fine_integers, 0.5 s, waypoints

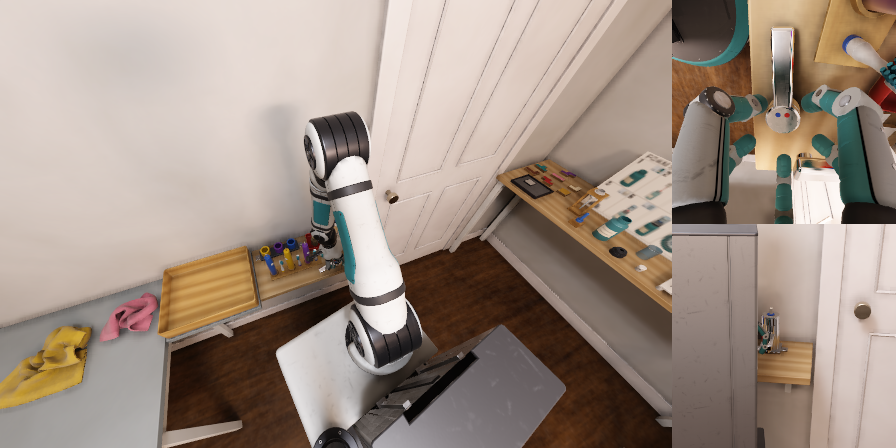R 429 -121 50, -1 -23 -97, 54 -82 20, 65, tips 0 -40 147, 39 -13 147, 24 33 147, -24 34 147, -39 -12 147. Camera 7 146 900, 53 -33 -78, -53 -85 0
42875,-12147,5049,27969,8163,-1047,6521,0,-3997,14691,3936,-1285,14662,2371,3253,14676,-2445,3364,14666,-3862,-1247,14673

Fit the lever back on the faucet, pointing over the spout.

42808,-12186,2510,28059,8115,-506,5762,0,-3715,14687,3527,-1125,14695,2172,3012,14673,-2187,2988,14699,-3571,-1196,14669
